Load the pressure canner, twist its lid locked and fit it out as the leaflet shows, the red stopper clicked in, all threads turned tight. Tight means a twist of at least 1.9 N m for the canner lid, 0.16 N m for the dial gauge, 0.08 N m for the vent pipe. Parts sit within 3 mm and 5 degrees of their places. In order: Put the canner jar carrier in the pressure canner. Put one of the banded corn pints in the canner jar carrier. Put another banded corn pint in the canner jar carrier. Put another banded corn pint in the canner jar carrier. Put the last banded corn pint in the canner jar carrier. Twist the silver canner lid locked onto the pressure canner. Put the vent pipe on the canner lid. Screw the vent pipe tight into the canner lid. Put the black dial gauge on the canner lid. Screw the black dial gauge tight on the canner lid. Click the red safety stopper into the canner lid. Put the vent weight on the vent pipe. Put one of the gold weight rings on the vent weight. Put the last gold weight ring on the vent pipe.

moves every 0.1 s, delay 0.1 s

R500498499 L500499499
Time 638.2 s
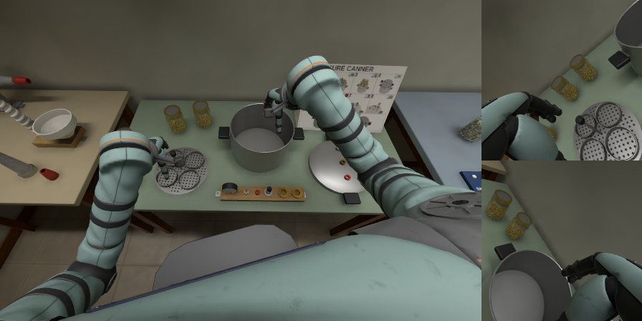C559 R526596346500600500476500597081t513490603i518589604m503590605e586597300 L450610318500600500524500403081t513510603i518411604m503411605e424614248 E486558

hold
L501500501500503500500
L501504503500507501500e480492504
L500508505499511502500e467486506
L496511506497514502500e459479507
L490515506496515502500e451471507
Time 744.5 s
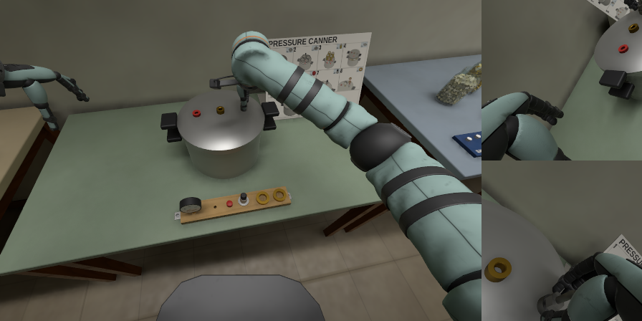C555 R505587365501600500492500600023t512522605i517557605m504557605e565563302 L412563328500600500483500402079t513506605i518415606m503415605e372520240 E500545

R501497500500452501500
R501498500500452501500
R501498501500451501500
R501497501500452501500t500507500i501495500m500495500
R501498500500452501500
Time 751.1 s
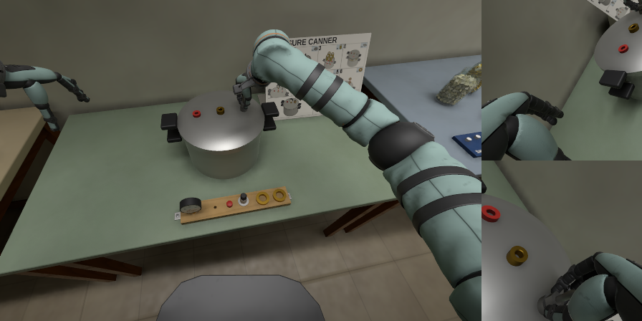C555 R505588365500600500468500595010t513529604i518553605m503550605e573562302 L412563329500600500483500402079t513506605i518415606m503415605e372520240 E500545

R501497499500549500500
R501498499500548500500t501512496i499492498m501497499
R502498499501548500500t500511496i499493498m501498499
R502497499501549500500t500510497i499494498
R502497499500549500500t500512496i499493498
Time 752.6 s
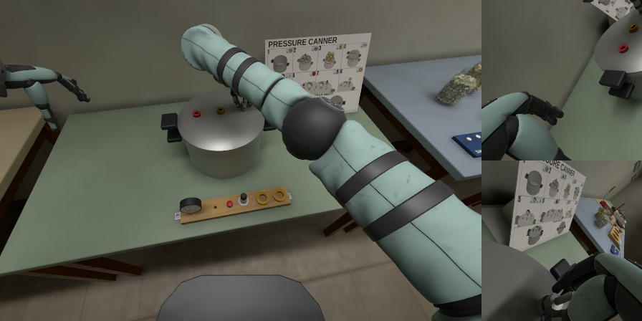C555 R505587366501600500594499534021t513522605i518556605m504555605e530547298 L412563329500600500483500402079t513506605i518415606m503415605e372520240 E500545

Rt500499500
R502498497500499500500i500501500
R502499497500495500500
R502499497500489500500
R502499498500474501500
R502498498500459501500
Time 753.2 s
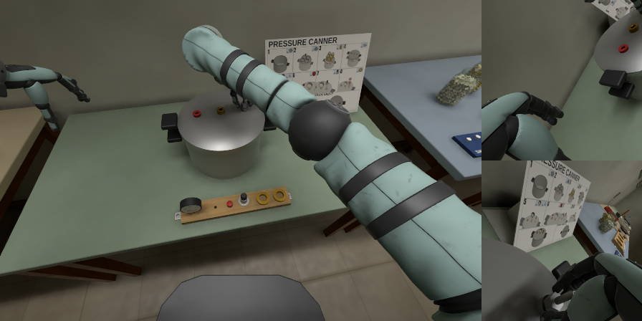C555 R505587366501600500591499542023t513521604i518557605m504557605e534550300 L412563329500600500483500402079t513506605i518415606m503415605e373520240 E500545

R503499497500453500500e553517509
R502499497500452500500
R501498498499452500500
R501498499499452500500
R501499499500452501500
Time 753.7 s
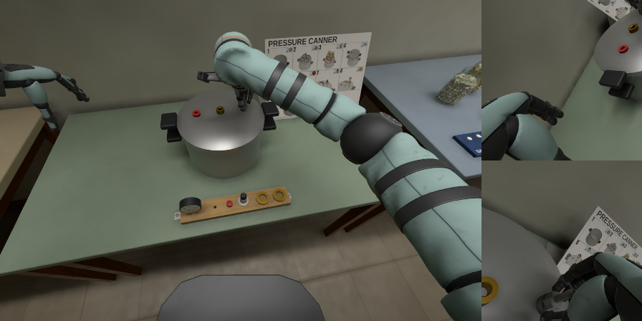C555 R505587365501600500528500596023t513521605i518557605m504557605e561559303 L412563328500600500482500402079t513506605i518415606m503415605e372520240 E500545

R501498499500452501500
R501498499500452501500
R501498500500452501500
R501498500500452501500
R501498500500453501500t500503500i500498500m500498500
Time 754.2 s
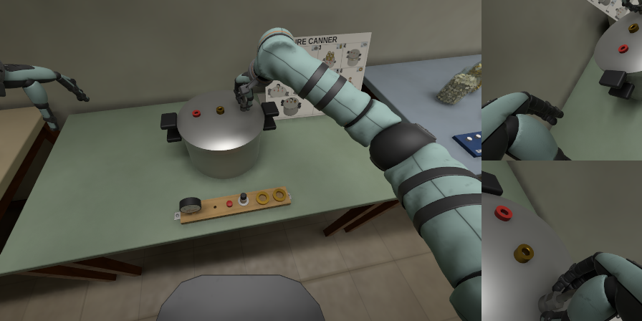C555 R505587365501600500440500580024t513521605i518557605m504557605e574563301 L412563328500600500482500402079t513506605i518415606m503415605e372520240 E500545

R501498500500453501500t500506500i500496500m500496500
R501498500500455501500m500496500
R500498499500467500500t500505500i500496500m500495500
R501498498501483500500t500501500i500499500m499500500
R502498498501497500500t501507498i500497499m500499499
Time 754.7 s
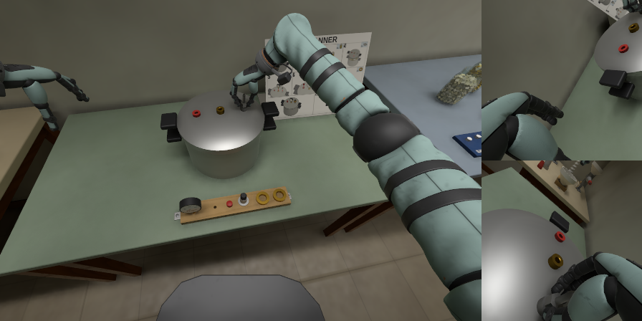C555 R505587365499600499401500512015t513526605i518554605m504553605e564558303 L412563328500600500483500402079t513506605i518415606m503415605e372520240 E500545

R502498498500510500500t501513495i499493497m500498498
R501498498500527500500t501515494i499491497m501496498
R501498499500541500500t501515495i499491497m500495498
R501498499500546500500t501514495
R501498499500547500500e512502497
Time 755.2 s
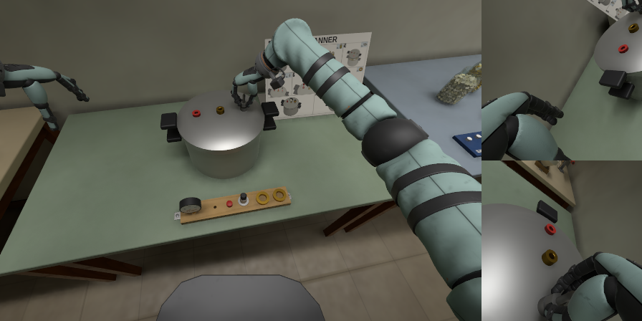C555 R505587365500600500410500543012t513529604i518553605m504553604e571561302 L412563328500600500482500402079t513506605i518415606m503415605e372520240 E500545

R501498499500548500500
R501498499500548500500
R502498499501548501500
R502498499501548501500
R502498499500548500500
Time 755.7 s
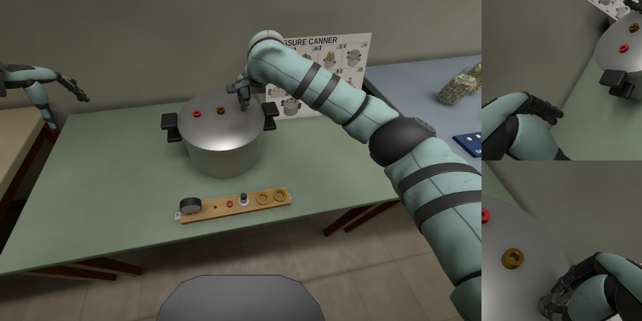C555 R505587365500600500479500598011t514529604i517553605m503552604e572560302 L412563328500600500483500402079t513506605i518415606m503415605e372520240 E500545

R502498499500548500500
R502498499500548500500t498510497i500492498m501496499
R503497499500548500500t498512496i500491498
R503497498501548500500t498513495i500491497
R502498498501545499500t499511496i499494498m500497499
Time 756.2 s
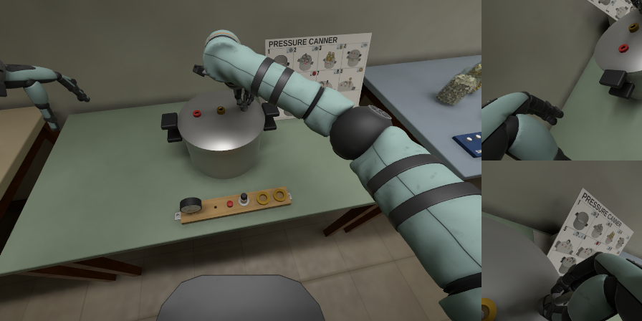C555 R505587366500600500565500576012t514528604i518552605m504552605e551555303 L413563328500600500483500402079t513506605i518415606m503415605e373520240 E500545

R502498497500532499500t500504499i499499500m500499500
R503498496500518500500t502500500i500502500m500501500
R503498497501508500500t501499500i500502500m500502500
Rt500499500i500502500m500502500
Rt500499500i500503500m500503500
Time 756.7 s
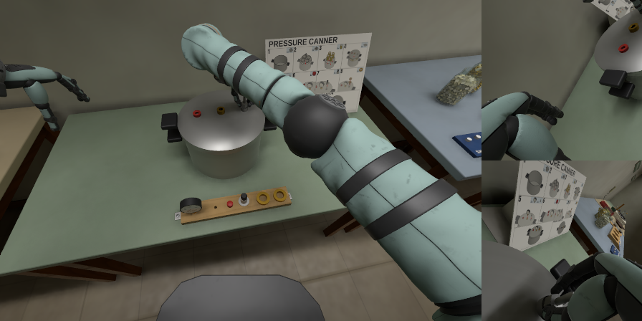C555 R506587366501600500594499534015t514525604i518553605m504553605e530546298 L413563328500600500483500402079t513506605i518415606m503415605e373520240 E500545

R502498497t500499500
Ri500501500
Rt500499499
hold
Rt500499500
R502499497500499501500t499498500i500501500m500501500
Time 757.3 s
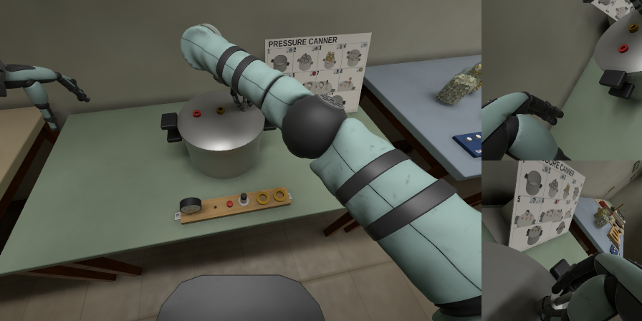C555 R505587366501600500594499534019t514524604i518556605m504555605e529546298 L412563328500600500483500402079t513506605i518415606m503415605e372520240 E500545

R502499497500495501500
R502499497500488500500m500501500
R502498498500472500500
R502498498500457500500
R503499497500450500500m500501500e556516508
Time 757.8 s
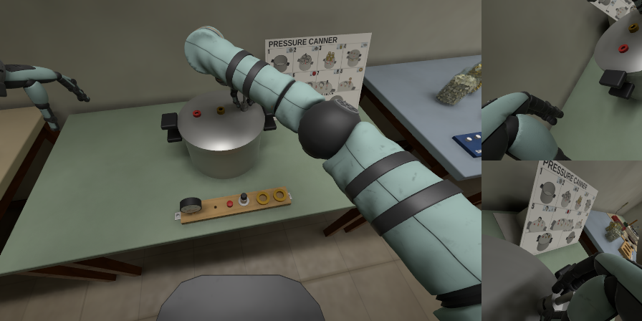C555 R505587366501600500584499555022t513522604i518556605m504556605e541552302 L413563328500600500482500402079t513506605i518415606m503415605e373520240 E500545

R502499497499449501500
R501498498499449501500
R501498499500449500500
R501498499500448500500
R501498500500448501500
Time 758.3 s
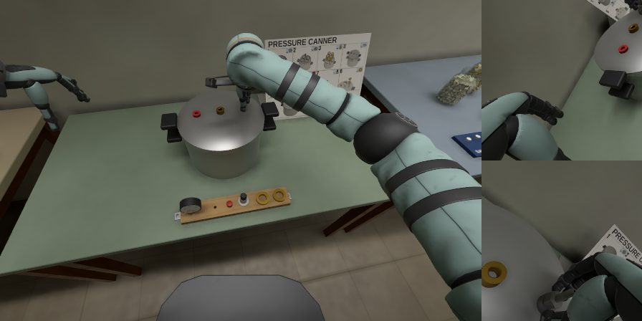C555 R505588365501600500503500600023t513522604i518557605m504557605e567559303 L412563329500600500482500402079t513506605i518415606m503415605e372520240 E500545

R501498500500449501500
R501498500500449501500
R501498500500449501500
R501498500500449501500t499501500i500498500m500498500
R501498500500449501500t499503500i500496500m500496500
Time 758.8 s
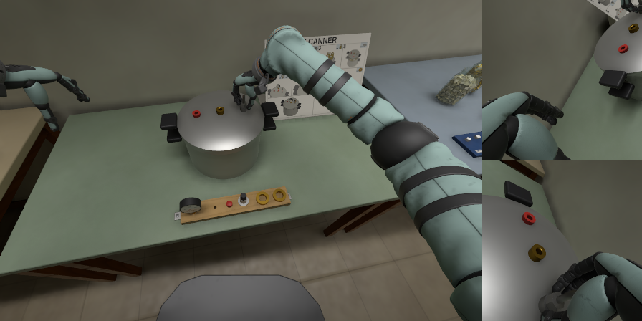C555 R505588365501600500418500558023t513522604i518557605m504557605e574562302 L412563329500600500483500402079t513506605i518415606m503415605e372520240 E500545

R501498500500452500500
R500498498500466500500t500503500i500496500m500496500
R500498497500482500500t500503500i500501500m500496500
R502498498501497500500m500496500
R503498498501510500500t500501500i499498500m500501500
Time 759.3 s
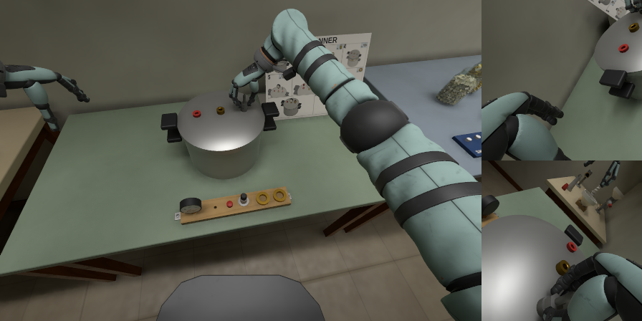C555 R505587365499600499401499489016t512525604i518553605m504552605e556552304 L412563328500600500483500402079t513506605i518415606m503415605e373520240 E500545

R503499498500527500500t501507498i499493498m500499499
R502499498500541500500t501510497i499491497m500498498
R501499498500547500500t501511496i500491497m500497498
R501498498500548501500t502511496i500491497m500497498
R501498498500548501500i500490497m500497499
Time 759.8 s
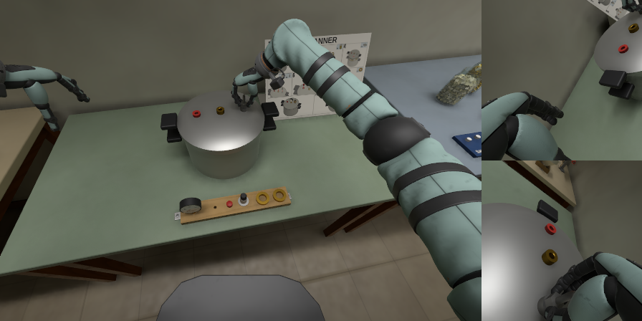C555 R505588365501600500410501543012t512528603i518552605m503551604e572560302 L412563328500600500482500402079t513506605i518415606m503415605e372520240 E500545

R501498498500548500500t503511497m500496499e502498500
R501498499501548500500i499489497
R501498499501548500500
R501498499500548500500
R501498499500548500500
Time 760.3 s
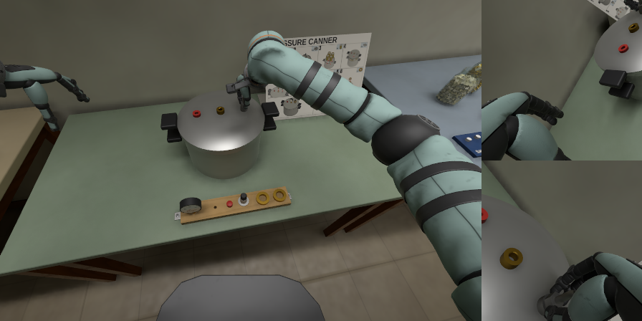C555 R505588365500600500480500598011t512528603i519552605m503550604e572558303 L412563328500600500483500402079t513506605i518415606m503415605e372520240 E500545

R501498499500548500500
R501498499500548500500
R502498498501548499500
R502498498501546499500t502510497i499493497m500499500
R502498498501532500500t500503499i500497499
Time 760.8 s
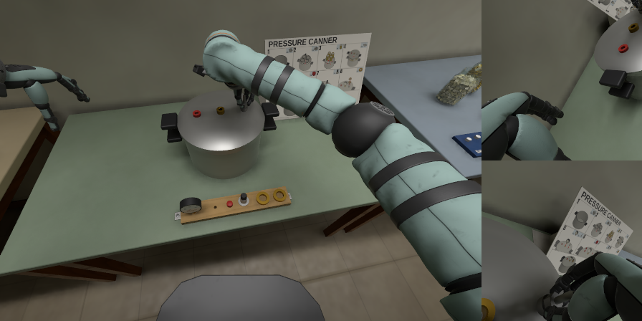C555 R505587365500600500566500576011t513527604i519551605m503549604e551553304 L412563328500600500483500402079t513506605i518415606m503415605e372520240 E500545

R502498498501518500500t500499500i500501500m500501500
Ri500501500m500502500
R502498497500502500500t500499500i500502500m500503500
Rt501498500i500503500m500503500
Ri500503500m500503500
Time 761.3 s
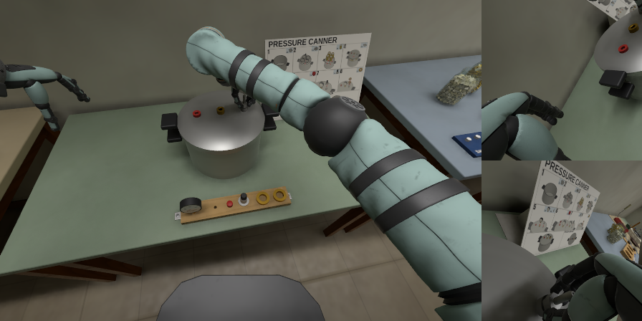C555 R505587365500600500587500550015t512525604i519553605m503551604e539550302 L412563328500600500482500402079t513506605i518415606m503415605e372520240 E500545

hold
Rt500499500i500502500m500502500
Rt500499500i499501500m500502501
R501498499i499501500m500502501
Rt500499500m500502501
hold
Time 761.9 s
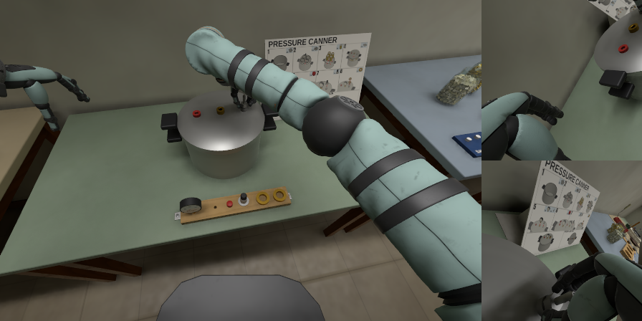C555 R505587366500600500587500550021t513523604i518557605m503556605e539550301 L412563328500600500483500402079t513506605i518415606m503415605e372520240 E500545

hold
hold
R502499498500499500500
R502499498500495500500
R502498497500488500500
R502498498500473500500
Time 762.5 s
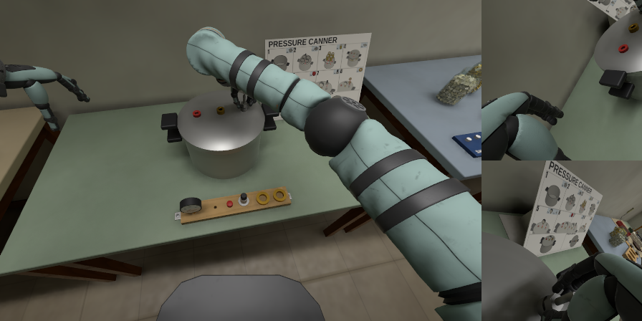C555 R505588366501600500584499555022t513522604i518557605m503557605e540550302 L412563328500600500483500402079t513506605i518415606m503415605e373520240 E500545

R502498498500459500500e545511507
R502498498500453501500t500499501
R502499498500452501500
R501498498500451500500
R500498499500451500500
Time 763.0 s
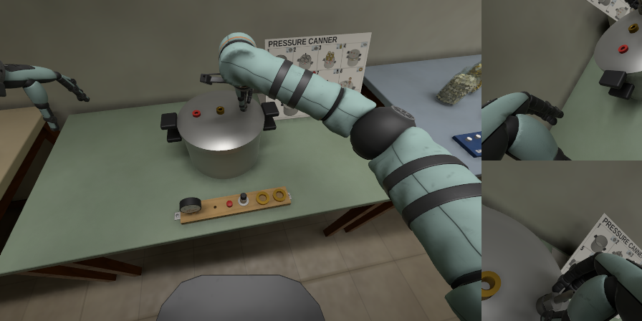C555 R505588365500600500518499598023t512521605i518557605m503557605e562556304 L412563328500600500482500402079t513506605i518415606m503415605e372520240 E500545

R500499499499452501500
R501498499499452501500
R502498500500452501500
R502498500500451501500
R501498500500451501500
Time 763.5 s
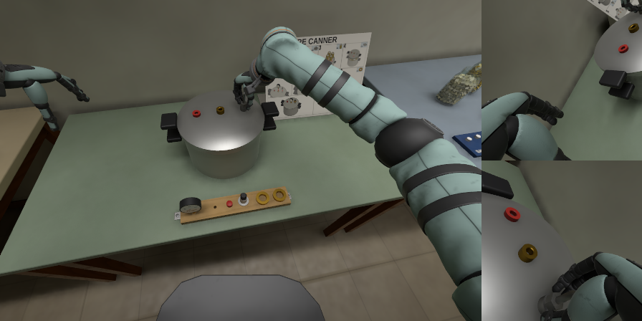C555 R505587365501600500432500574023t512521605i518557605m503557605e575560302 L412563328500600500483500402079t513506605i518415606m503415605e372520240 E500545

R500498500500452501500t500504500i500498500m500497500
R500498499500452500500t500507500i500496500m500495500
R501498499500454500500i500496500m500495500
R500498498500467500500i500495500m500495500
R500499497501483500500t500504499i500498500m500499500
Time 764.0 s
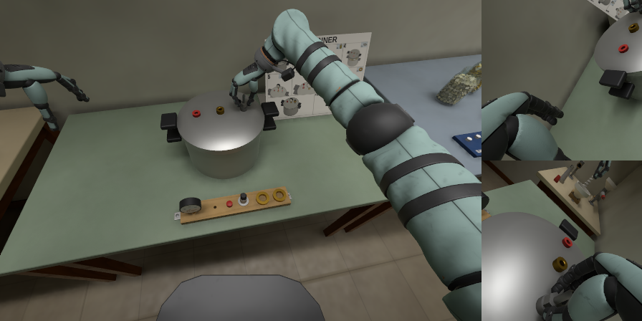C555 R505587366499600499400499494015t513526605i518554605m503552605e560554304 L412563328500600500483500402079t513506605i518415606m503415605e372520240 E500545

R502499497501497500500t501511496i500495498m500499499
R502499498500510499500t501518493i499493497m501497498
R502499499500527499500t502518493i499492497
R501498498501542500500t502517494i499491497m500495498
R501498498501548501500m500495498
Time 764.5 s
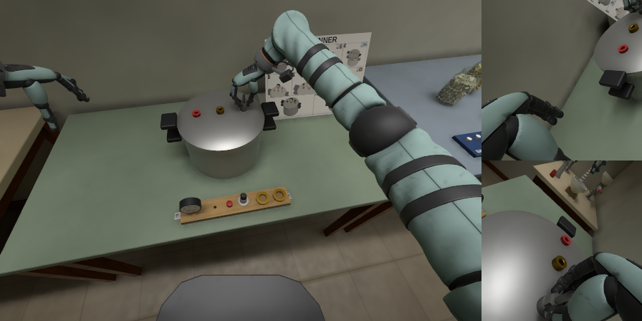C555 R505587366501600500403501524012t513528604i518553605m504551605e567558303 L412563328500600500482500402079t513506605i518415606m503415605e372520240 E500545

R501498498500548501500
R500498498500548501500
R500498499500548501500
R501498499500549501500
R501498499500549500500
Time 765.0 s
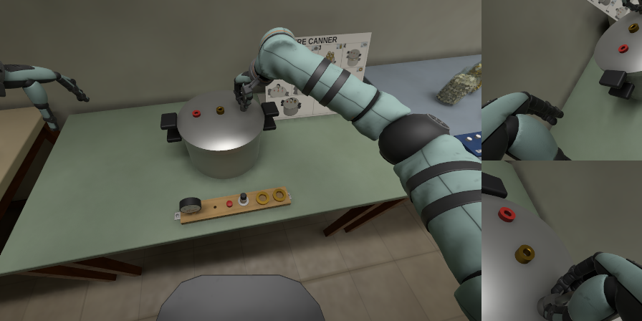C555 R505588365500600500452500588012t513528604i518553605m503551605e576558302 L412563328500600500483500402079t513506605i518415606m503415605e372520240 E500545

R501498499500548500500
R501498499500549500500
R501498499500549500500
R501498499500549500500
R502498499500549500500
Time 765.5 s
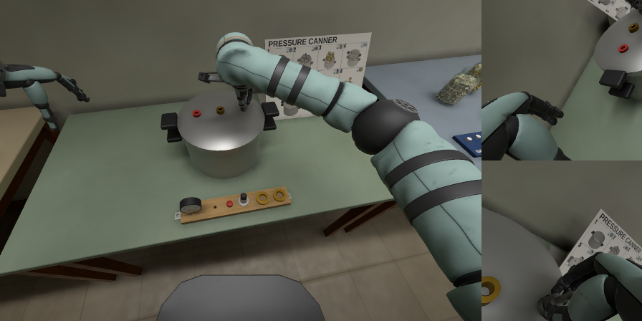C555 R505588366499600501542500591012t513528604i518553605m503551605e562553304 L412563328500600500483500402079t513506605i518415606m503415605e372520240 E500545

R502498499499546499500t501512496i500493498m500496498
R502498498499533499500t500504499i500498500m500499500
R502498497500518500500t501500500i500501500m500501500
R502498498500508500500t500499500i500502500m500501500
Rt501499500i500502500m500502500
